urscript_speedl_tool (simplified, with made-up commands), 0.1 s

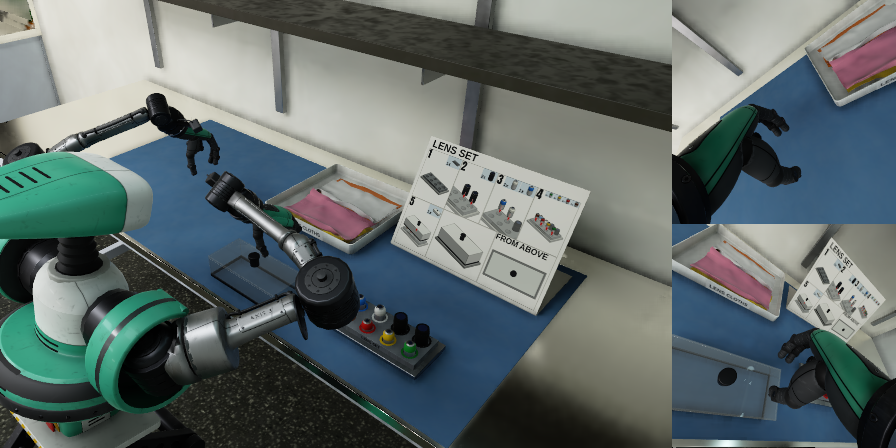R -137 764 1057, 4 100 3, 81 -5 58, 45, tips 15 17 125, 24 77 125, 6 77 125, -10 40 66, -21 39 60. L -363 737 1400, 0 100 1, -53 1 -85, 58, tips 15 -10 125, 24 -83 126, 6 -83 125, -10 -40 66, -21 -39 60. Base. Camera 906, 0 55 83, 100 0 0

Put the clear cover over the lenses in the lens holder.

right: speedl(in_tool([0.082, -0.035, 0.008, 0.03, 0.01, -0.05]), a=5)
right: rq_move(136)
right: set_thumb([0.000, 0.000, 0.000])
right: set_index([0.000, 0.000, 0.000])
right: set_middle([0.000, 0.000, 0.000])
right: set_ring([0.000, 0.000, 0.000])
right: set_little([0.000, 0.000, 0.000])
left: speedl(in_tool([-0.078, -0.015, -0.001, 0.00, 0.01, -0.14]), a=5)
left: rq_move(99)
left: set_thumb([0.000, 0.000, 0.000])
left: set_index([0.000, 0.000, 0.000])
left: set_middle([0.000, 0.000, 0.000])
left: set_ring([0.000, 0.000, 0.000])
left: set_little([0.000, 0.000, 0.000])
set_base([0.000, 0.000, 0.00])
